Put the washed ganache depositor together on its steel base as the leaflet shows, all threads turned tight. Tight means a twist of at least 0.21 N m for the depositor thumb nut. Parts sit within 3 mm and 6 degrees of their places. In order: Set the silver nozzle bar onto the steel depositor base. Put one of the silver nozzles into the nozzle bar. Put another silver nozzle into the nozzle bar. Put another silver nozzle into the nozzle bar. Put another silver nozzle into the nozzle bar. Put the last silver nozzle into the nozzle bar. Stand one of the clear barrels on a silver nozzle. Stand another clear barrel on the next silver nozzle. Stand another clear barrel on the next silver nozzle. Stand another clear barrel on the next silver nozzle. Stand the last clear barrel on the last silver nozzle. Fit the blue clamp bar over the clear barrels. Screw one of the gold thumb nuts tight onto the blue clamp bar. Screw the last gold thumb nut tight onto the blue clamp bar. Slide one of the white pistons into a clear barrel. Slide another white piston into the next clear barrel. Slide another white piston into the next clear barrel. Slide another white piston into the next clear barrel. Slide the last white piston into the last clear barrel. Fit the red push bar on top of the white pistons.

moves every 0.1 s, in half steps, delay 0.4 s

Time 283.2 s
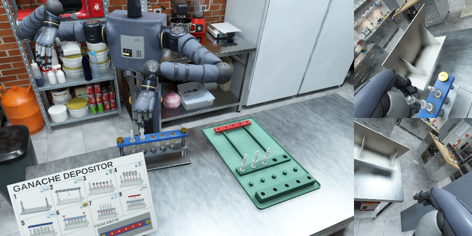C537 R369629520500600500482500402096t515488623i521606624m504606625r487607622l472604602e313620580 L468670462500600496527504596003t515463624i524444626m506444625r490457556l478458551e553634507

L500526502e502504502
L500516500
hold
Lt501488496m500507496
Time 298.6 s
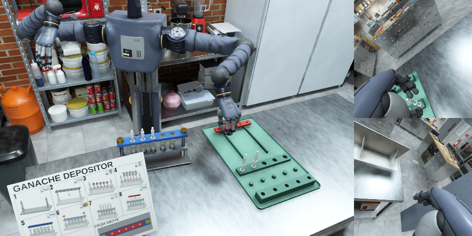C537 R369629520500600500482500402096t515488623i521606624m504606625r487607622l472604602e312620580 L556675457500600500460500591025t515473624i524433625m506433625r490460566l479461560e585623552

L593532491500484498500
L560540493500490498500
L526548497
L504532500498498500500
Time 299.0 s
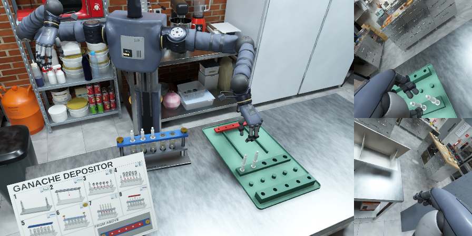C537 R369629520500600500482500402096t515488623i521606624m504606625r487607622l472604602e312620580 L579681455499600500448500585025t515473624i524433625m506433625r490460566l479461560e585622555

hold
hold
hold
L500524502
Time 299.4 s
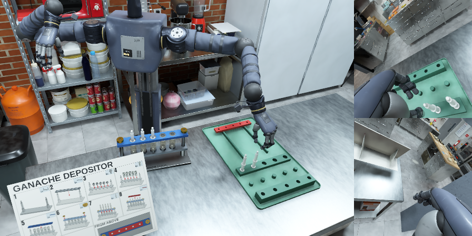C537 R369629520500600500482500402096t515488623i521606624m504606625r487607622l472604602e312620580 L593690454500600501442499581025t515473624i524433625m506433625r490460566l479461560e585624553

L498548502
L498554500
L500548500t500498500i500502500m500502500
L498536500t500497499
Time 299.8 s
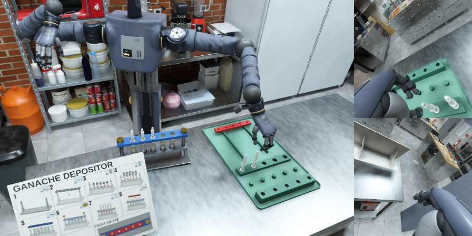C537 R369629520500600500482500402096t515488623i521606624m504606625r487607622l472604602e313620580 L593691454500600500441500581025t515473624i524433625m506433625r490460566l479461560e585624553

L500522502t500498500
L500510502t500497499i500502499m500502499
Lt499500501i500501500m500500501
Lt500499500i500502500m500502500
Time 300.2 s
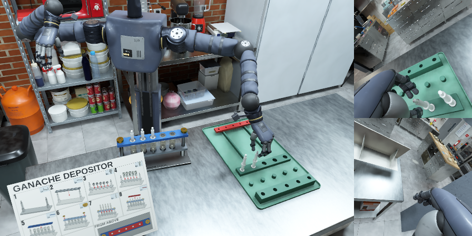C537 R369629520500600500482500402096t515488623i521606624m504606625r487607622l472604602e313620580 L593701454500600500441500581024t515473624i524433625m506434625r490460566l479461560e584626551

Lt500500501
Lt500496500i500505500m500505500
Lm500505500
Lt500496500i500505500m500505500
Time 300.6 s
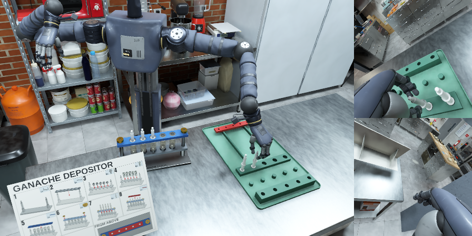C537 R369629520500600500482500402096t515488623i521606624m504606625r487607622l472604602e313620580 L593705455500600500441500581019t515470624i524436625m506436626r490460566l479461560e584627550

Lt500496500i500505500m500505500
Li500505500m500505500
Lt500501500i500505500m500503500
Lt500496499i500502499m500502499
Lt501489497i499503498m500503498r500500498l500499498
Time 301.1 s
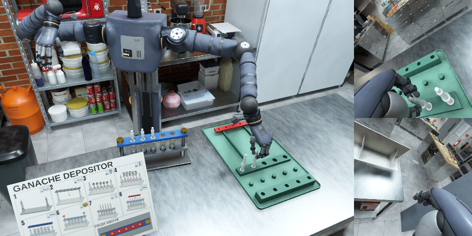C537 R369629520500600500482500402096t515488623i521606624m504606625r487607622l472604602e313620580 L593705455500600500441500581010t515467624i524441625m506442625r490460566l479461560e584627550

Lt501483495i498504498m500505497r500500497l501500497
Lt501485495i498505498r500500497l501499497
Li498508497m499507496r500500497l501499497
Lm499508496r500500497
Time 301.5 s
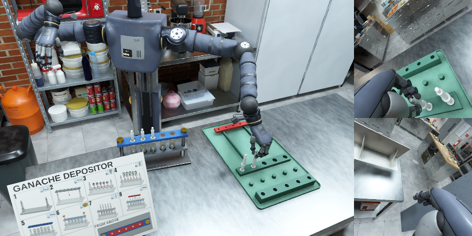C537 R369629520500600500482500402096t515488623i521606624m504606625r487607622l472604602e313620580 L593704455500600500441500581007t515467625i524445626m506445626r490460566l479461560e584627550

Lr500500497l500500498
hold
L500494500r500500497l500500498
L500468500
